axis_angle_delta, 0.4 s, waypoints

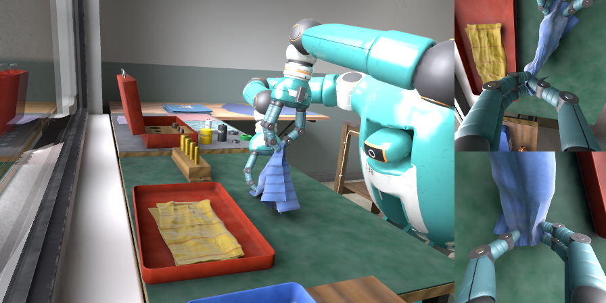R 446 -100 27, 11 33 -94, 96 -29 0, 32, tips 0 -25 145, 12 24 147, -12 24 147. L 492 39 179, 17 -1 -99, -98 7 -17, 0, tips 0 6 143, 12 -7 145, -12 -7 145. Base. Camera 865 696 349, -35 -90 -25, -94 34 6

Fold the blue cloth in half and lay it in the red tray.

right position: 0.0 0.1 -0.3; gripper: 2.6; thumb: 0.0 0.5 0.0; index: 0.0 -0.6 0.0; middle: 0.0 -0.6 0.0
left position: 0.0 0.0 0.0; thumb: 0.0 -1.1 -0.5; index: 0.0 1.1 -0.5; middle: 0.0 0.9 -0.4
